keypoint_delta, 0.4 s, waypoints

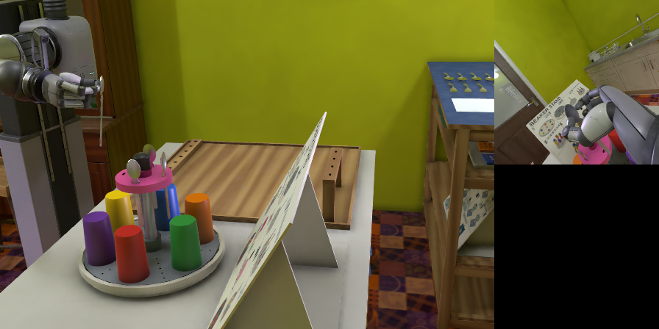R -258 212 931, 99 11 9, 9 -1 -100, 9, tips 15 23 90, 15 53 92, 5 36 58, -8 35 51. Base. Camera 1336, -2 37 93, 100 4 0

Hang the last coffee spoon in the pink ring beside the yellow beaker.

R524541508506459432492460441t501501499i500498500m500500501r500500500 B500500500
